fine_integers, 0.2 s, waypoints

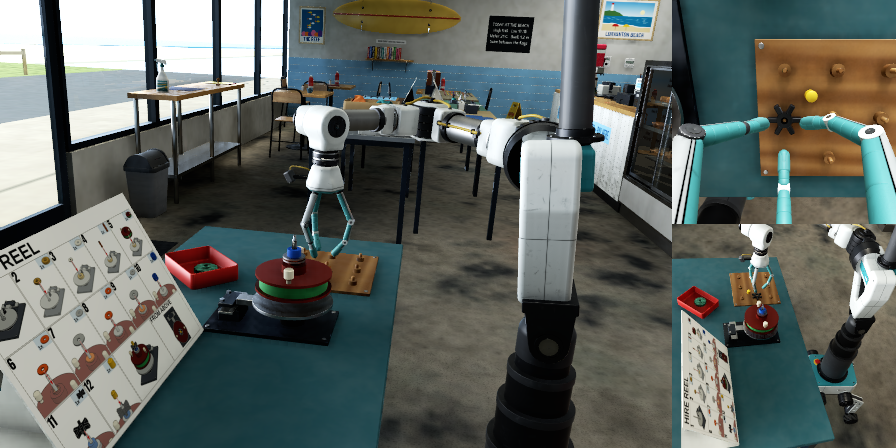R 498 -174 85, -1 0 -100, -36 -93 0, 42, tips 0 -27 199, 24 14 200, -24 14 199. Base. Camera 105 1030 540, 28 -92 -29, -95 -30 5
49784,-17403,8539,30888,-5689,-83,4205,0,-2679,19931,2440,1435,19951,-2357,1352,19917,0,0,0

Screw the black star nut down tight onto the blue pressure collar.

49764,-17476,6233,30902,-5682,-36,4149,0,-2709,19972,2379,1370,19945,-2398,1378,19919,61,30,1
